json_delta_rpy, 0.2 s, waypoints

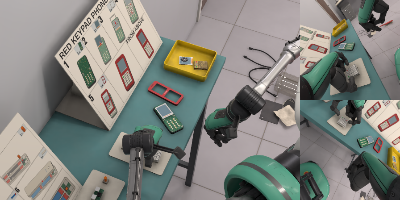R 314 48 11, -25 -13 -96, 86 44 -28, 0, tips 21 44 80, 17 48 125, 6 44 74, -10 40 66, -22 38 60. L 398 238 24, -1 0 -100, -61 79 1, 24, tips 17 -19 106, 17 -74 108, 6 -43 74, -10 -41 66, -21 -39 59. Base. Camera -148 690 1164, 49 -39 -78, -60 -80 2

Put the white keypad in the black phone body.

{"right": {"position": {"x": 0.3, "y": -0.1, "z": -0.2}, "thumb": {"thumb_x": 0.0, "thumb_y": 0.1, "thumb_z": 0.1}, "index": {"index_x": -0.5, "index_y": 0.0, "index_z": 0.2}, "middle": {"middle_x": -0.3, "middle_y": -0.1, "middle_z": -0.3}, "ring": {"ring_x": 0.0, "ring_y": 0.1, "ring_z": 0.3}, "little": {"little_x": 0.0, "little_y": -0.1, "little_z": 0.2}}, "left": {"position": {"x": 0.0, "y": 0.3, "z": -9.6}, "rotation": {"roll": -0.1, "pitch": 0.1, "yaw": 0.0}, "thumb": {"thumb_x": -0.1, "thumb_y": -0.8, "thumb_z": 0.3}, "index": {"index_x": 0.0, "index_y": 0.3, "index_z": 0.0}, "middle": {"middle_x": 0.0, "middle_y": -0.3, "middle_z": -0.4}, "ring": {"ring_x": 0.0, "ring_y": 0.0, "ring_z": 0.1}, "little": {"little_x": 0.4, "little_y": 0.2, "little_z": 0.0}}, "base": {"forward": 0.0, "left": 0.1, "turn_left": 0.0}}
